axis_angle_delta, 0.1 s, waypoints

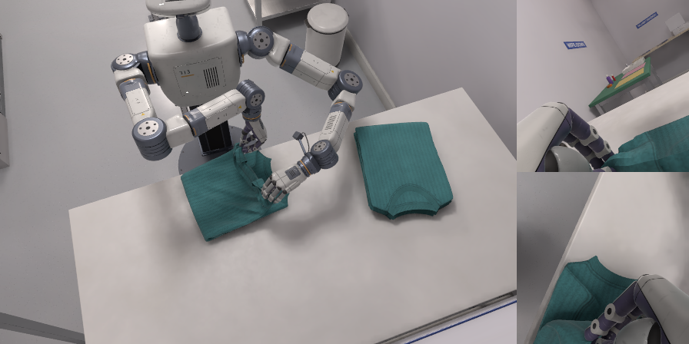R 350 88 132, 10 -64 -76, 31 75 -58, 0, tips 13 40 124, 25 48 125, 3 51 126, -13 47 122, -28 49 109. L 548 115 132, 9 -59 -80, -30 75 -59, 0, tips 14 -39 125, 20 -54 126, 4 -53 127, -13 -47 122, -28 -49 109. Base. Camera 1085 -11 1333, -45 9 -89, 26 97 -4

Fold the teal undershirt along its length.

right position: -0.3 1.2 -2.8; rotation: -0.99 -0.17 -0.01 3.4; gripper: 0.1; thumb: 0.5 2.2 -0.9; index: -0.5 -1.1 -0.4; middle: 0.1 -0.8 -0.4; ring: 0.0 0.0 0.0; little: 0.0 0.0 0.0
left position: -0.1 1.2 -2.8; rotation: 1.00 0.01 0.08 0.5; gripper: 0.0; thumb: 0.4 -2.4 -1.0; index: -0.1 1.3 -0.5; middle: 0.1 0.9 -0.4; ring: 0.0 -0.1 0.0; little: 0.0 -0.1 0.0
base: 0.0 0.0 0.0
